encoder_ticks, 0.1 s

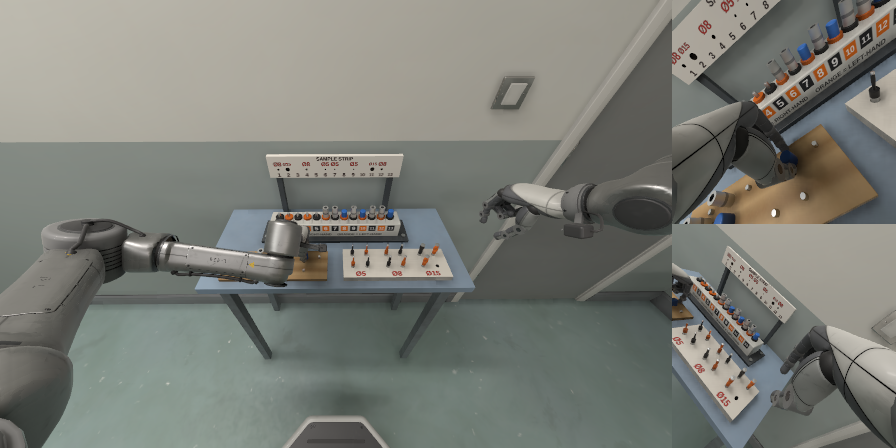R joints 16 107 -21 121 -90 29 -163, 510 -358 231, 19 7 -98, 92 34 21, 17, tips 15 28 134, 17 73 135, 7 47 80, -11 44 72. L joints 61 47 -87 120 23 -78 98, 599 100 21, 4 0 -100, -100 0 -4, 8, tips 16 -32 134, 17 -66 136, 7 -47 80, -11 -44 71. Torso joints 722. Base. Head 0 43. Camera 137 -2 593, 72 0 -69, 0 -100 0
2235,3271,1806,3423,1019,2378,195,17,15,28,134,17,73,135,7,47,80,-11,44,72,2744,2584,1062,3413,2308,1161,3167,8,16,-32,134,17,-66,136,7,-47,80,-11,-44,71,722,0,0,2048,2048,2542

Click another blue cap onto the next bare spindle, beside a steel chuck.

2235,3271,1806,3423,1019,2378,195,17,15,28,134,16,74,135,6,47,80,-11,44,72,2744,2584,1062,3413,2308,1161,3167,0,17,-43,132,19,-55,133,7,-47,76,-11,-44,68,722,0,0,2048,2048,2541
